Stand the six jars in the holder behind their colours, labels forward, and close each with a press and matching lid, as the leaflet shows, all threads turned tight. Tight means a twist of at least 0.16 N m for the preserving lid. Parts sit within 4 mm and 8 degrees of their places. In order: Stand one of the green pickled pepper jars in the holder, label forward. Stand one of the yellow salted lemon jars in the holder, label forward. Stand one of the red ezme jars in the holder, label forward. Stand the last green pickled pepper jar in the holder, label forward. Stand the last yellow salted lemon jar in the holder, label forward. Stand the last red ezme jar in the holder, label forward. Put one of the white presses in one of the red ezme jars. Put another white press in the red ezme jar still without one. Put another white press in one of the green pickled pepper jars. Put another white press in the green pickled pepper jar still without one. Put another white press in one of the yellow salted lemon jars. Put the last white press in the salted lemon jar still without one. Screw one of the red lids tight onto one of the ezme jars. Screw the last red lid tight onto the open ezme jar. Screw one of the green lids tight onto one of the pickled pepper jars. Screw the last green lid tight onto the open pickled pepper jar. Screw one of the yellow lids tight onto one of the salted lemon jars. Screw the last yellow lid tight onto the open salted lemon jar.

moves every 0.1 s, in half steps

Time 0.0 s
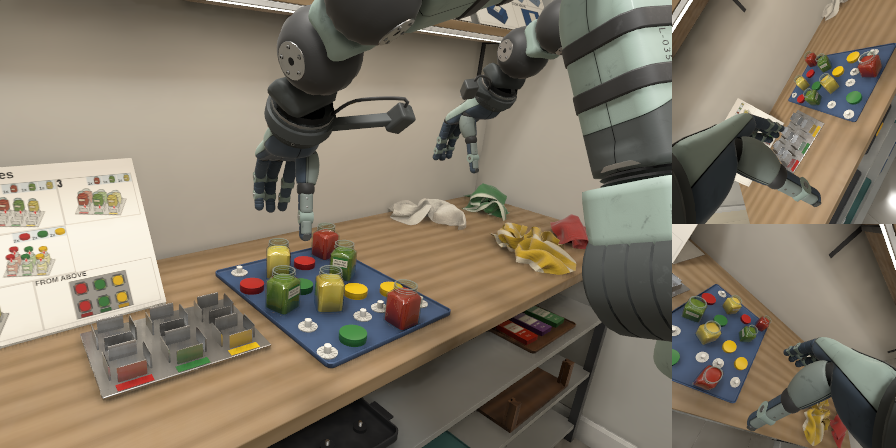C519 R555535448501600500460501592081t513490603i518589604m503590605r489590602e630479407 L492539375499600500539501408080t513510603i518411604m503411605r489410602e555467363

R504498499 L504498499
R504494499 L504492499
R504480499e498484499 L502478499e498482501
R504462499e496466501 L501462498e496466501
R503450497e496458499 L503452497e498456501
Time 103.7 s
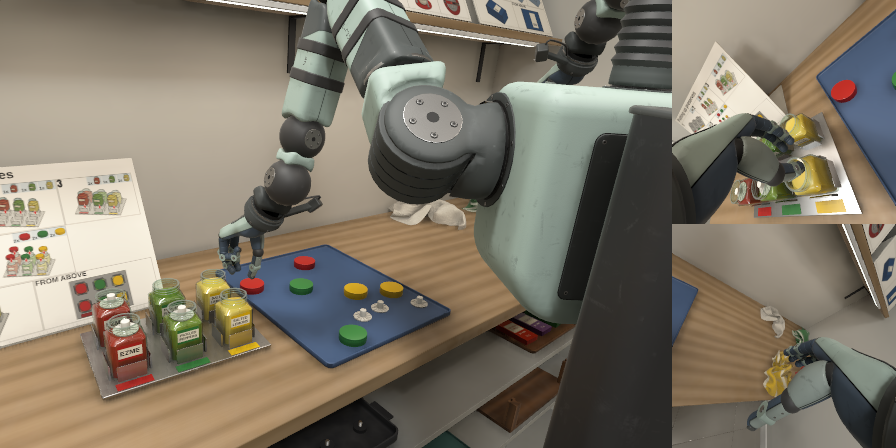C519 R601520477501600499495501600081t513490603i518589604m503590605r489590602e657457416 L470586440500600499586500449024t513479604i520442606m505442605r491466555e503471428

L607506559500508500500
L609512552502506499500
L610526543502506499500
L611538537500506500500e585538521
L610542528500506500500e543536519
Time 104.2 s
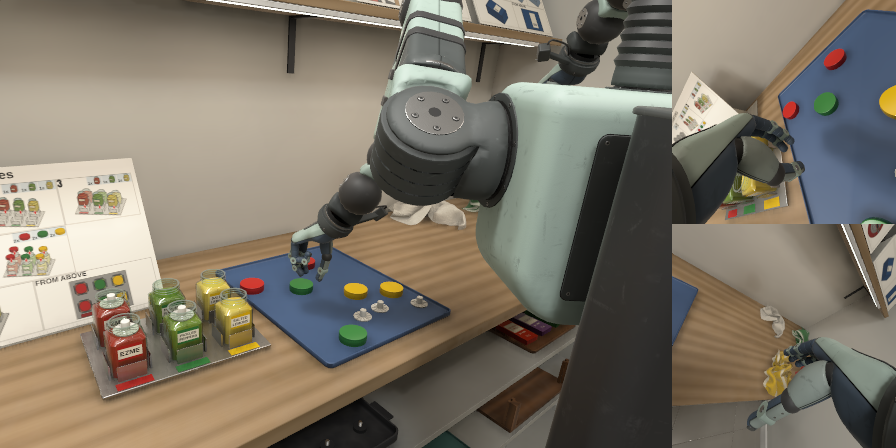C519 R601520477500600499495501600081t513490603i518589604m503590605r489590602e657457415 L499593453499600499582500443024t513479604i520442606m505442605r491466555e535478438

L609540523499506498500e526538517
L598536513501506498500e524538518
L581530508502504499500e517538516
L559520504500504500500e504530513
L538512501e493522510
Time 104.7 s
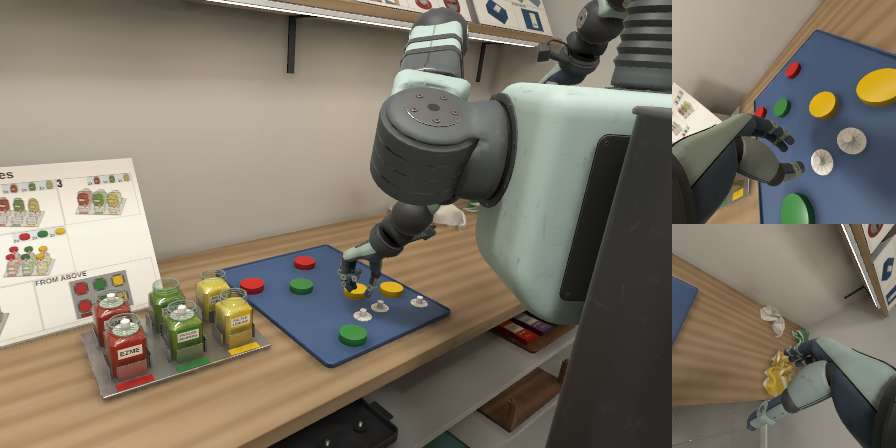C519 R601520477500600500495500600081t513490603i518589604m503590605r489590602e657457415 L521601456499600499580500440024t513479604i520442606m505442605r491466555e540488442

L516506499e492512507
L504502499e495506504
hold
hold
hold
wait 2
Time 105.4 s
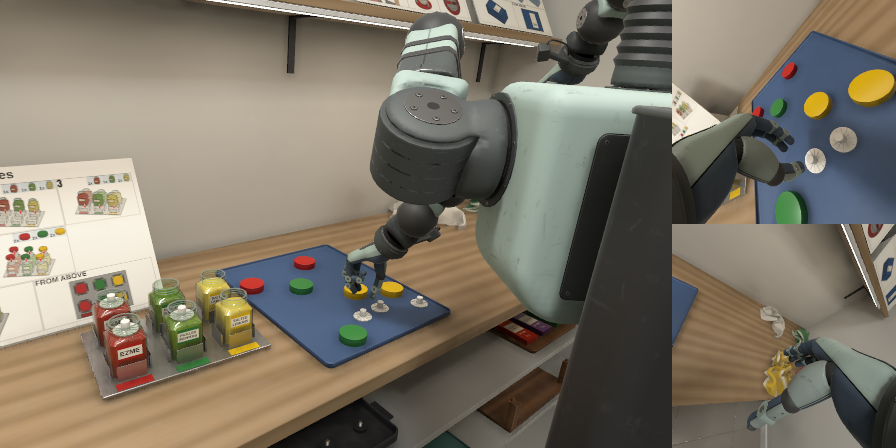C519 R601520477500600500495501600081t513490603i518589604m503590605r489590602e657457415 L523601456500600499580500440024t513479604i520442606m505442605r491466555e539489443

L496500499
hold
hold
hold
L501512498
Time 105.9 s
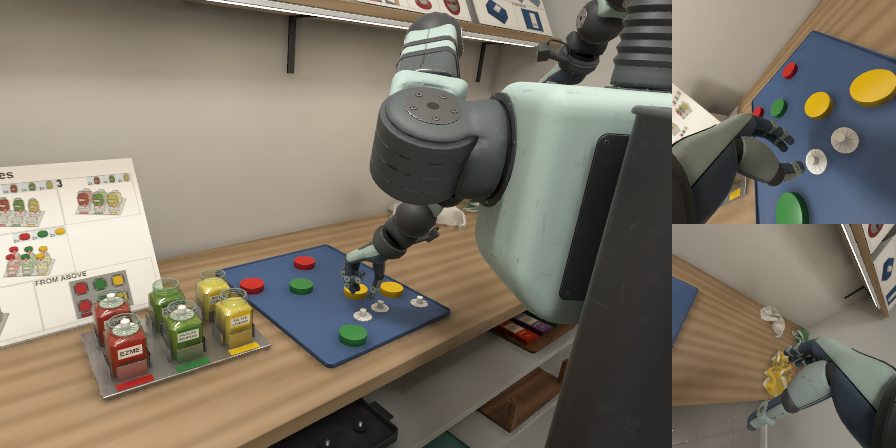C519 R601520477500600500495501600081t513490603i518589604m503590605r489590602e657457415 L522602457500600499580500440024t513479604i520442606m505442605r491466555e539489443

L499526498
L499536498
L500540500t500498500i500503500m500501500
L499534498t500495500i500506500m500504500
L499522498i500507499
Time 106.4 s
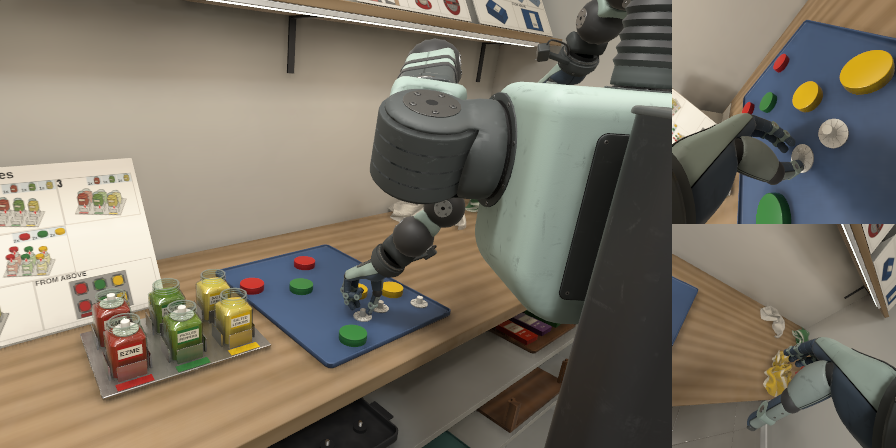C519 R601520477500600499495501600081t513490603i518589604m503590605r489590602e657457415 L522611457500600499580500440017t513476605i520446606m505445605r491466555e540498446

L499510498t500496500i499507499m500504500
Lt500496500i499506500m500504500
Lt500496500i500504500m500504500
Lt500499500i500499500m500505500
Lt500501500i500499500m500505501
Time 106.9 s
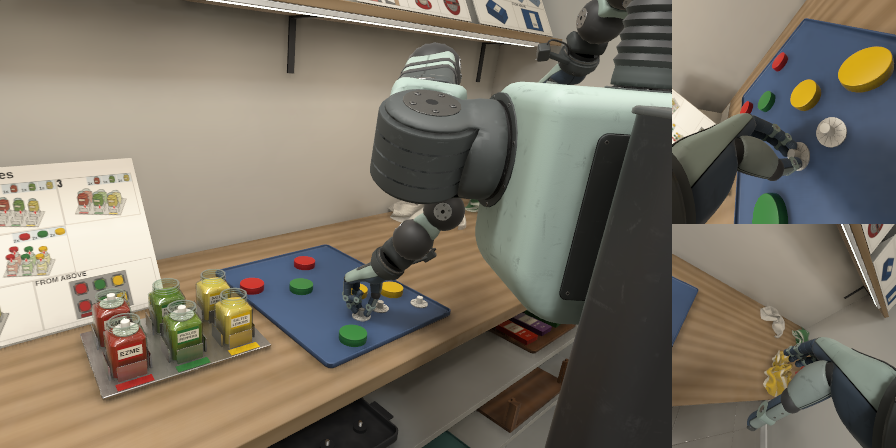C519 R601520476500600500495500600081t513490603i518589604m503590605r489590602e657457415 L522612457500600499580500440009t512473605i520451606m505451605r491466555e541500446

Lm500505500
Lm500506500
Lt500495499i500503499m500502499
Lt501491497i499505498m500502498r500500498
Lt501492498i499504499
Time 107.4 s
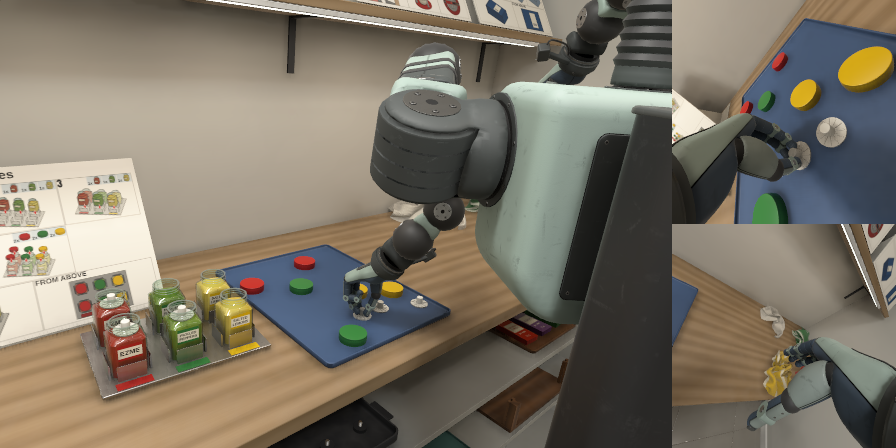C519 R601520477500600500495501600081t513490603i518589604m503590605r489590602e657457415 L522612457500600499580500440005t512471604i520451605m506456604r491466554e541500446

Li499504499r500500497
Lt501493498i499506498m499502499
L499496498t501492498r500500498
L497474497r500500498
L493452496r500500498
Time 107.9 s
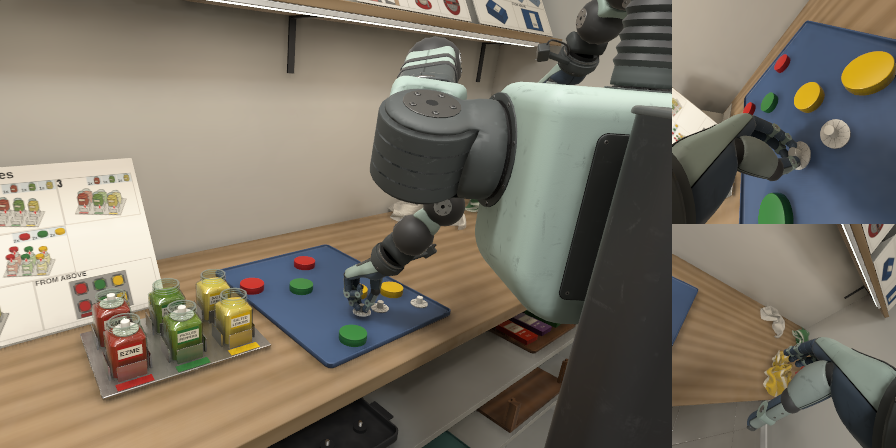C519 R601520477500600499495501600081t513490603i518589604m503590605r489590602e657457415 L522608457500600499580500440003t512470604i520451606m505457604r491466551e540498446

L471442494i499507498r500500498
L446442487
L419448480t502493498m501500500r500499498
L399454475502498499500
L388456474
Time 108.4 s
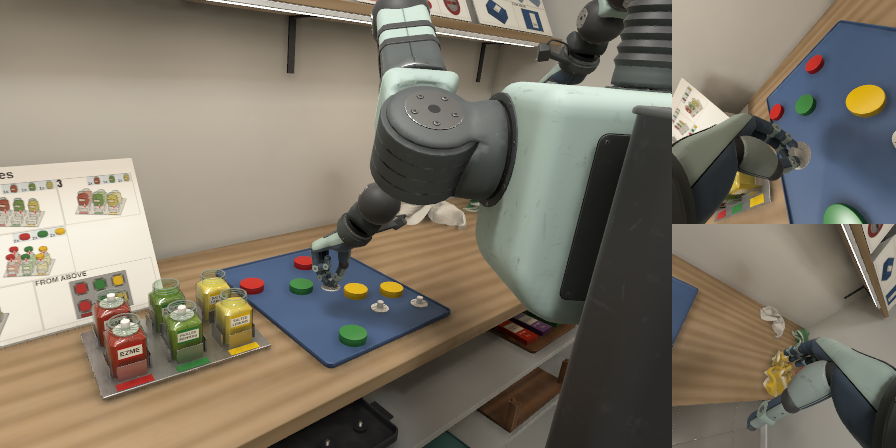C519 R601520477500600499495501600081t513490603i518589604m503590605r489590602e657457415 L503594452500600500580500440003t512470604i521451606m505457604r491465548e525482441

L386454473t503492498i498508497r500499499
L388456472t503491497i497508497
L388458472500498500500t503490497i497509497m499501500r500499499
L387468470
L385482471
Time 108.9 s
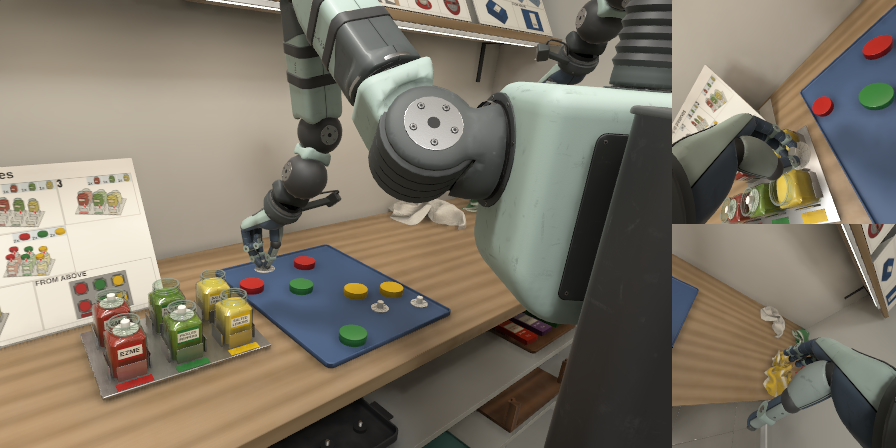C519 R601520476501600500495500600081t513490603i518589604m503590605r489590602e657457415 L472585445501600500581500442003t512469604i520451606m505458604r491464547e490470419

L383492471501500502500i498510496
L383496471e439506420
L383496470499498502500e477502465
L387494470t503494498i498508497m501498501e497502497
L401494475e496508507
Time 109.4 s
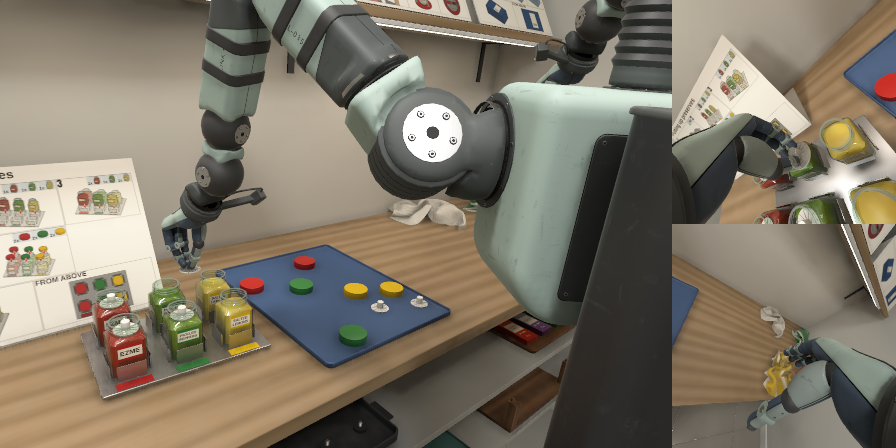C519 R601520476501600500495501600081t513490603i518589604m503590605r489590602e657457416 L440584437500600499582500442003t512470604i520451606m505457604r491464547e476470403

L417496480e487514498
L441496484i499508497e483514490
L463496488e487510491
L483496492e493506498
L497498497e498504501
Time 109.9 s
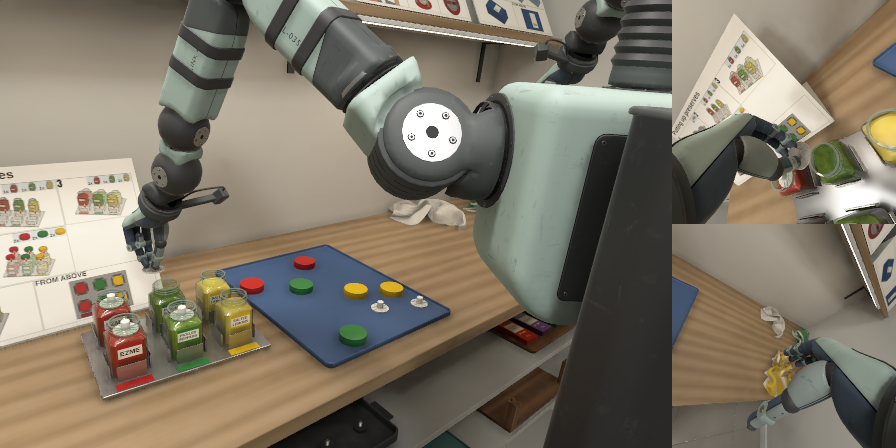C519 R601520476501600500495500600081t513490603i518589604m503590605r489590602e657457416 L428584435500600500582500442004t512471604i520451606m505456605r491464547e473473401

Le499502502
hold
L504500499
L513508500
L522518504
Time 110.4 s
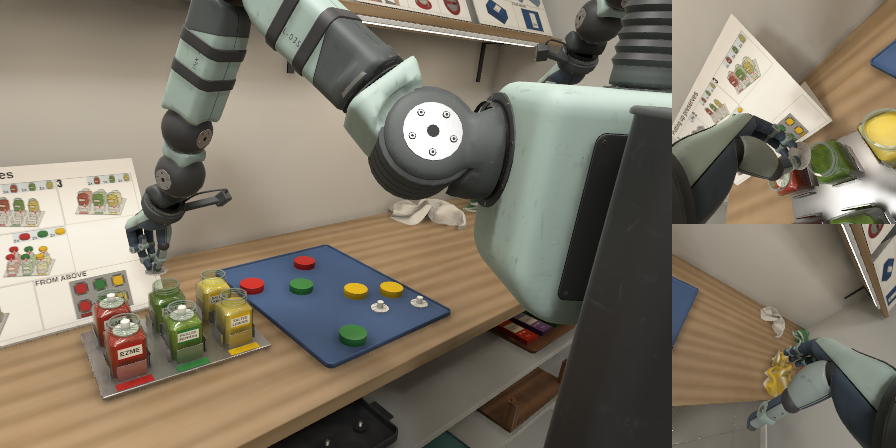C519 R601520476501600500495501600081t513490603i518589604m503590605r489590602e657457416 L430585435499600500582500442004t512471604i520451606m505456605r491464547e473473402

L524526505
L518528503
L510526499
L504524499
L501520498502500499500
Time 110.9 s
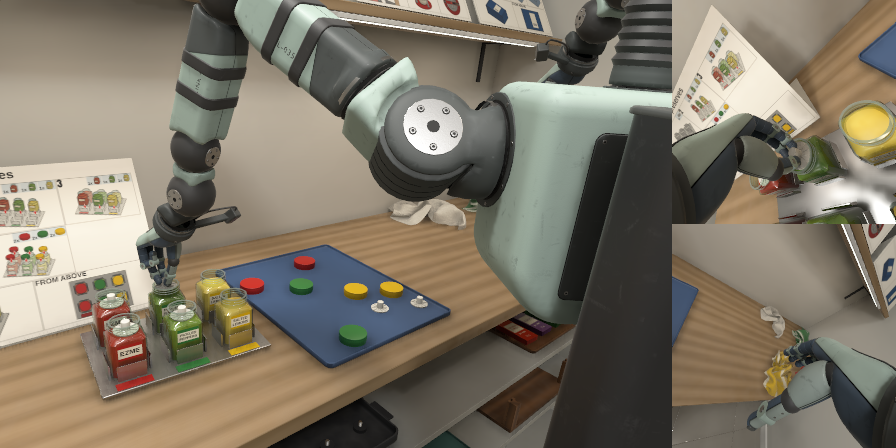C519 R601520477501600500495501600081t513490603i518589604m503590605r489590602e657457416 L433593436500600499582500442004t512471604i520451606m505456605r491464547e471478405

L501516498
hold
hold
Lt503491498
Lt503492498
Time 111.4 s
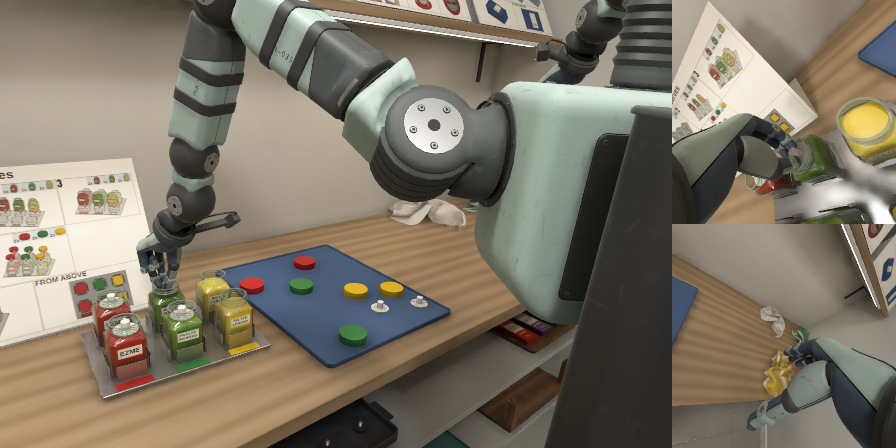C519 R601520476501600500495500600081t513490603i518589604m503590605r489590602e657457416 L433594436500600500582501442004t512471604i520451606m505457604r491464547e469480405

Lt502493498i499506498
Lt501498499i500502499
L501498498t500501500i499500500
L501496498i499500500m500499500
L501494498t500501500i500499500m500498500
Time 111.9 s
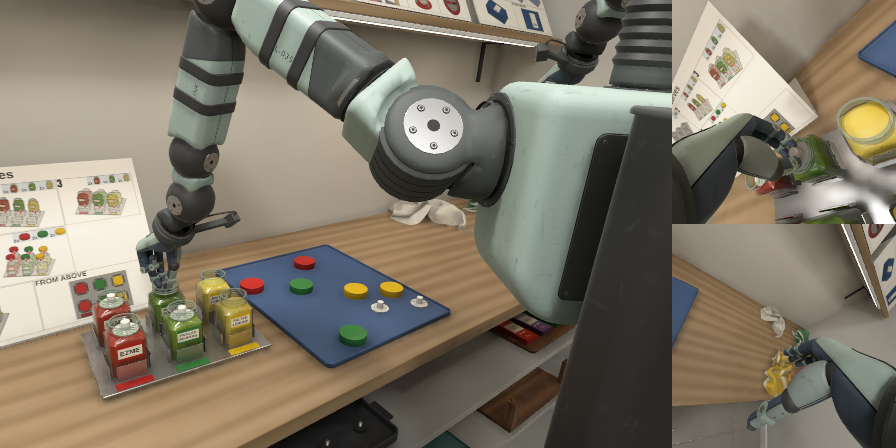C519 R601520477501600499495501600081t513490603i518589604m503590605r489590602e657457416 L433594436500600500582500442006t512472604i520450606m505456604r491464547e469480405

L502492499t500501500
L504488499m500498500
L510474499t500504500i500496500m500496500
L520460503500504500500t500507500i500493500m500489501r500501504
L548464513500508500500m500489501r500502505
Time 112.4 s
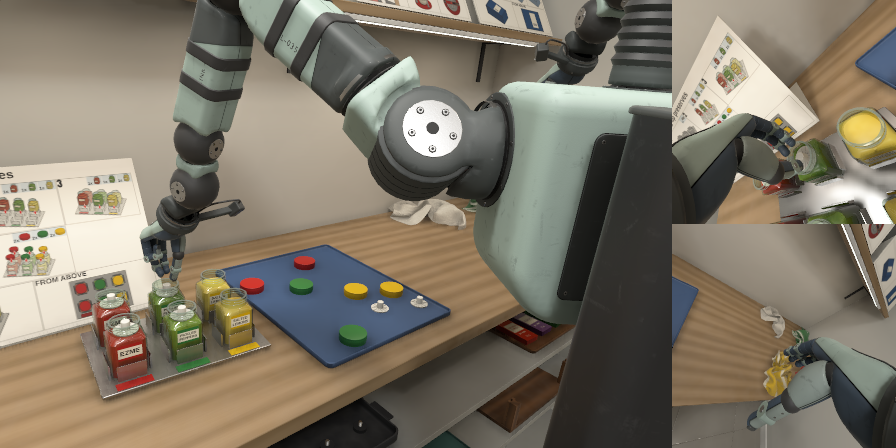C519 R601520476501600500495501600081t513490603i518589604m503590605r489590602e657457416 L435588437500600500581500441019t512477604i520444606m505448605r491465549e472476404

L577478521500510500500t500503500r500502506
L600490529500512500500r500501504
L614498534500514500500r500500503
L620500534500516500500r500500502
L622500533500516500500e559494558
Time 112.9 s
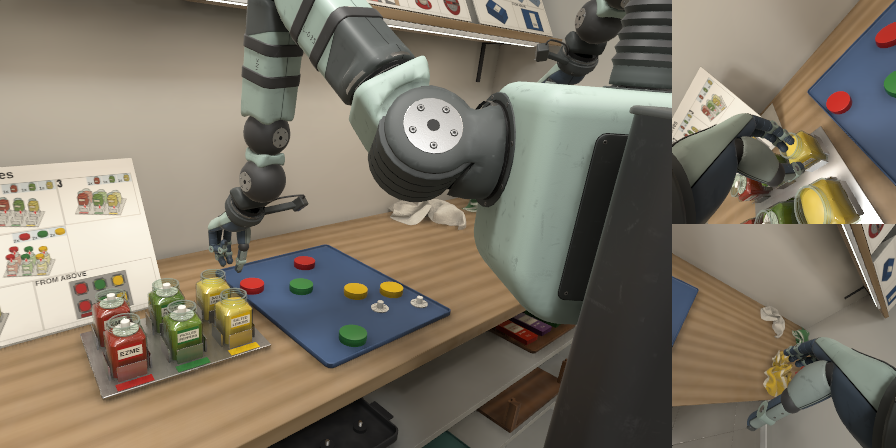C519 R601520477501600499495501600081t513490603i518589604m503590605r489590602e657457416 L464586446500600500573501431024t512479604i520442606m505443605r491466555e484470413

L622502531500514500500e571500567
L620508532500514500500e588508574
L618520532499516498500e602522579
L618528532499516498500e612532576
L616532533500516500500e619538565
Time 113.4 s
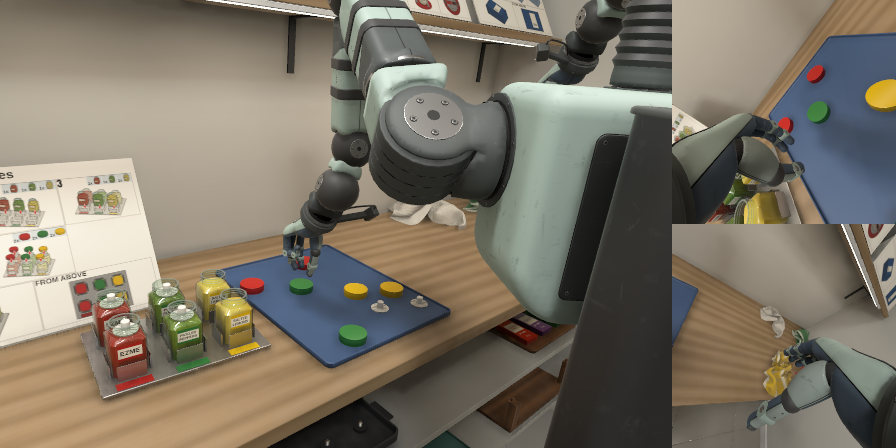C519 R601520477501600500495501600081t513490603i518589604m503590605r489590602e657457415 L496591455500600500562500421024t512479604i520442606m505443605r491466555e508474433

L616532533500514500500e618540549
L615532531500514500500
L611530530500514500500
L600528527500514500500
L581522522500512500500e544528508
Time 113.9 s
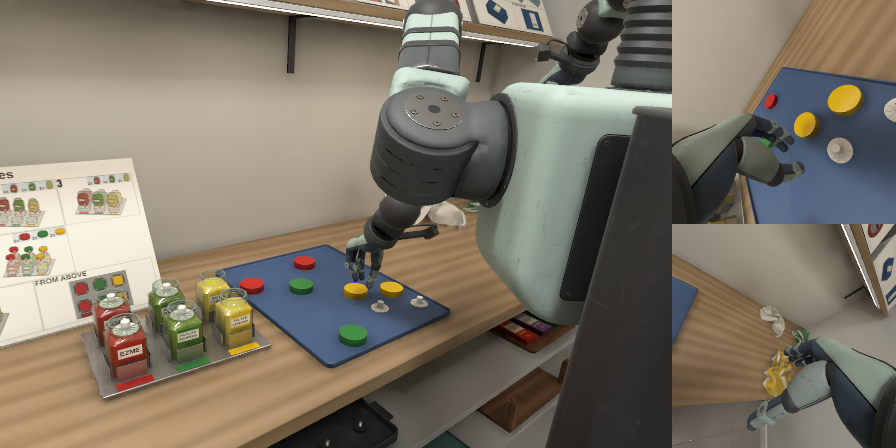C519 R601520476500600500495500600081t513490603i518589604m503590605r489590602e657457415 L525600464499600500551500414024t512479604i520442606m505443605r491466555e537484441

L557516517e511522509
L534510511501504498500e502516508
L516504504e501508504
hold
hold
L499498498
